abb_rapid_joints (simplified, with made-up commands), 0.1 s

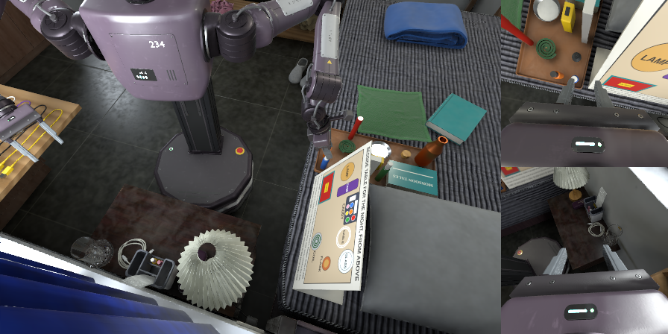R joints 72 131 -80 138 -42 35 -124, 307 -325 355, 40 58 -71, 82 -57 0, 70. L joints 80 128 -103 134 -68 -35 -3, 188 532 222, 6 42 -90, 99 -11 2, 38. Torso joints 509. Base. Camera 717 295 973, -51 -3 -86, -4 100 -1
T_ROB_R: MoveAbsJ [71.5,131.0,-80.2,138.1,-41.9,34.9,-123.9], v10, fine, tool0;
T_ROB_R: g_MoveTo 69.5;
T_ROB_L: MoveAbsJ [79.9,127.6,-103.5,134.2,-67.6,-35.5,-3.2], v10, fine, tool0;
T_ROB_L: g_MoveTo 38.2;
Set_torso [508.6];
Set_base [0.0,0.0,0.0];

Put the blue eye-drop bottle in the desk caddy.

T_ROB_L: MoveAbsJ [78.2,127.9,-106.6,132.7,-65.3,-39.3,-0.3], v300, fine, tool0;
Set_base [0.0,0.1,0.0];
